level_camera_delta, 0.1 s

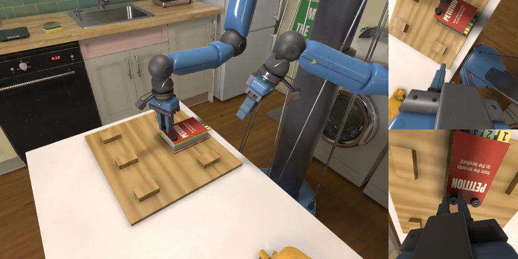R -102 545 710, 0 100 0, 81 0 -58, 23. L 152 438 642, -39 92 4, 57 21 79, 37. Base. Camera 612, 0 62 79, 100 1 0

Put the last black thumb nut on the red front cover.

R500501500500492500514 L500500500 B500500500
